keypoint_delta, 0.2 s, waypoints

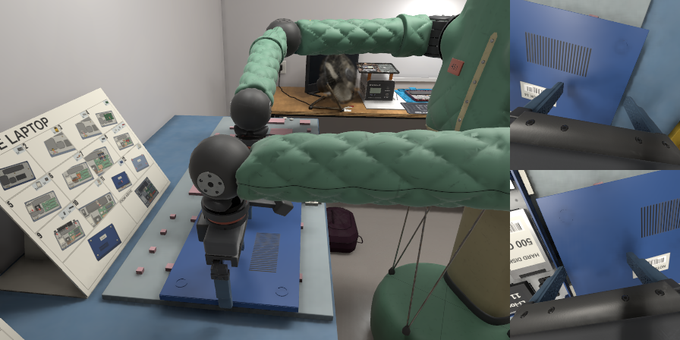R -15 420 696, -2 99 -14, -12 -14 -98, 110. L -44 415 468, 2 99 14, -13 14 -98, 110. Base. Camera 467, -1 44 90, 100 1 0

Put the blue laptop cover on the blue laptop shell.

R500502496500500500500500500 L500508499 B500500500
